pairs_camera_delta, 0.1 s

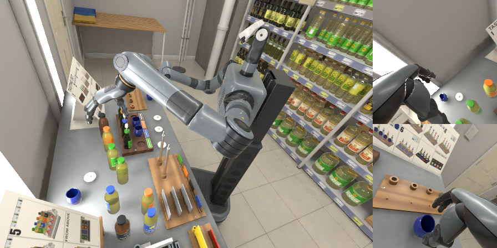R -276 -265 1367, -17 74 65, -97 -22 0, 63, tips 16 7 124, 27 87 125, 6 87 124, -13 41 66. L -279 -35 648, -17 75 64, 94 -6 32, 96, tips 17 13 122, 29 -106 123, 6 -107 125, -18 -107 121. Base. Camera 815, 17 -75 -64

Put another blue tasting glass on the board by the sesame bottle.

R: position x=-1 y=+2 z=+1 rotation rx=+0.0 ry=-0.1 rz=+0.0 grip=+1 thumb thumb_x=+0 thumb_y=+0 thumb_z=+0 index index_x=+0 index_y=+0 index_z=+0 middle middle_x=+0 middle_y=+0 middle_z=+0 ring ring_x=+0 ring_y=+0 ring_z=+0 | L: position x=+0 y=+0 z=+0 | base forward=+0 left=+0 turn_left=+0.0
